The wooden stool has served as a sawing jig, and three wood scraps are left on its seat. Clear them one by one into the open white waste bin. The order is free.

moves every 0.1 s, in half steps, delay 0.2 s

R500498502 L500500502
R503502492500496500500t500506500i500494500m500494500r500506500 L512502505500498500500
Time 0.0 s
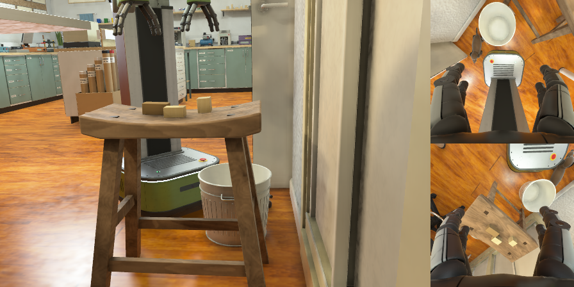C513 R431475585500600500579500562126t518426647i518574647m482574647r482426647e405440651 L484471640500600500421500438126t518574647i518426647m482426647r482574647e482431713

R508506477500490500500t500512500i500489500m500489500r500511500 L531504510500496500500
R515512461500482502500t500511500i500489500m500489500r500511500e513494467 L553506516500494502500
R522518448500476502500t500509499i500490499m500490499r500510499e519488456 L574510522502492502500e498512506
R525520440500474502500t500506500i500489500m500489500r500511500e520488448 L586512525502490502500e498514502
R525520438500472500500t500505500i500489500m500489500r500511500e522494446 L588512525502490500500e500506498
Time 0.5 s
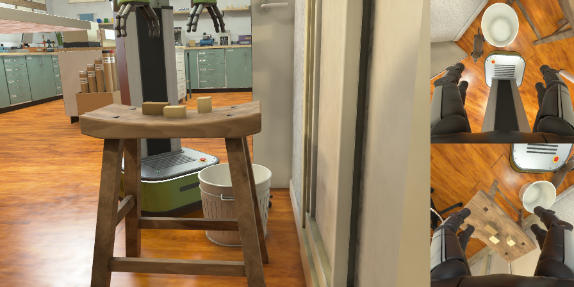C513 R433477579499600501573500569108t518438647i518562647m482562647r482438647e407440647 L492472642499600500423499436126t518574647i518426647m482426647r482574647e482431715

R525518436498472500500t500505500i500488500m500488500r500512500e524496444 L588512525502490500500e502498494
R523518436498472500500t500507500i500489500m500489500r500511500 L588512525502490500500
R525518438498472500500t500508500i500489500m500489500r500511500 L588512525502490500500
R525518438498472500500t500508500i500495500m500495500r500505500 L588510525502490500500
R525520438498472502500t500509500i500495500m500495500r500505500 L588512527502490500500
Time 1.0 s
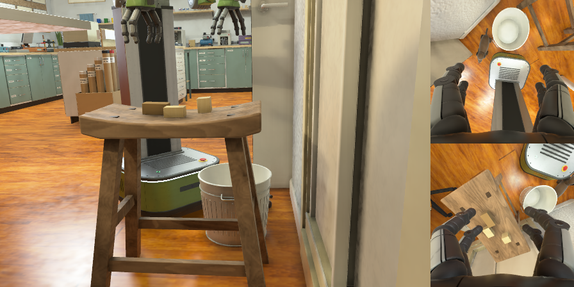C513 R439482563498600502555500583084t518447647i518547647m482547647r482453647e413437632 L513475648497600501429499430126t518574647i518426647m482426647r482574647e482432714

R523520438498472502500t500509500i500496500m500496500r500504500 L588510525502490500500
R523518438498472500500t500499500i500495500m500495500r500505500 L588510525502490500500
R525518436498472500500t500509499i500481497m500481497r500519497 L590510525502490500500
R522518442498474500500t500501500i500499500m500499500r500501500 L582510524502492498500
R520514450498478500500t500511499i500492499m500492499r500508499 L570508521502494498500
